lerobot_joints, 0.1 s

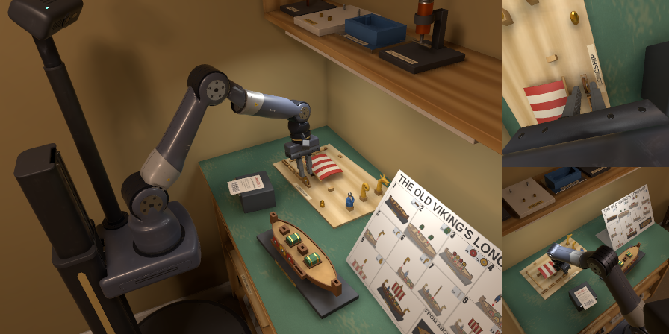R joints -9 49 68 -11 64 101, 596 50 63, 1 -17 -99, -100 -6 0, 20. Torso joints 499. Base. Camera 97 -1007 891, 23 80 -56, 93 -35 -12
{"j1.pos": -9.3, "j2.pos": 49.1, "j3.pos": 68.2, "j4.pos": -10.9, "j5.pos": 64.2, "j6.pos": 100.7, "grip.pos": 18, "t1.pos": 498.7, "forward.pos": 0.0, "left.pos": 0.0, "turn_left.pos": 0.0}

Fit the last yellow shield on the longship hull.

{"j1.pos": -9.3, "j2.pos": 50.4, "j3.pos": 68.3, "j4.pos": -11.0, "j5.pos": 62.9, "j6.pos": 101.0, "grip.pos": 18, "t1.pos": 498.7, "forward.pos": 0.0, "left.pos": 0.1, "turn_left.pos": 0.0}
